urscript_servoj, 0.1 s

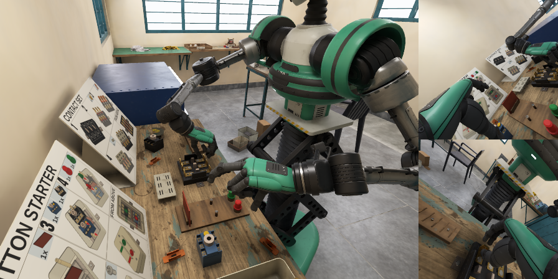R joints 72 12 -85 67 104 -104 -121, 390 -11 47, -8 1 -100, -100 3 8, 15, tips 15 32 124, 24 62 126, 6 61 125, -10 40 65, -22 39 59. L joints -23 38 30 124 91 -49 -46, 424 304 157, 45 -31 -84, -68 49 -54, 96, tips 15 12 123, 24 -105 124, 6 -106 125, -10 -40 71, -22 -38 70. Torso joints 283. Base. Camera 607 627 504, -30 -81 -50, -94 33 2
servoj([1.2521, 0.2076, -1.4753, 1.1712, 1.8154, -1.8132, -2.1111]) # right
rq_move(216) # right
set_thumb([0.015, 0.032, 0.124]) # right
set_index([0.024, 0.062, 0.126]) # right
set_middle([0.006, 0.061, 0.125]) # right
set_ring([-0.010, 0.040, 0.065]) # right
set_little([-0.022, 0.039, 0.059]) # right
servoj([-0.4075, 0.6610, 0.5158, 2.1637, 1.5892, -0.8525, -0.8019]) # left
rq_move(0) # left
set_thumb([0.015, 0.012, 0.123]) # left
set_index([0.024, -0.105, 0.124]) # left
set_middle([0.006, -0.106, 0.125]) # left
set_ring([-0.010, -0.040, 0.071]) # left
set_little([-0.022, -0.038, 0.070]) # left
set_torso([0.283])
set_base([0.000, 0.000, 0.0000])

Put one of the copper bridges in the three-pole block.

set_index([0.023, 0.062, 0.126]) # right
set_ring([-0.010, 0.040, 0.066]) # right
set_little([-0.022, 0.040, 0.059]) # right
set_index([0.024, -0.104, 0.125]) # left
set_middle([0.005, -0.106, 0.125]) # left
set_ring([-0.010, -0.039, 0.067]) # left
set_little([-0.021, -0.039, 0.061]) # left
set_base([0.000, 0.000, -0.0001])
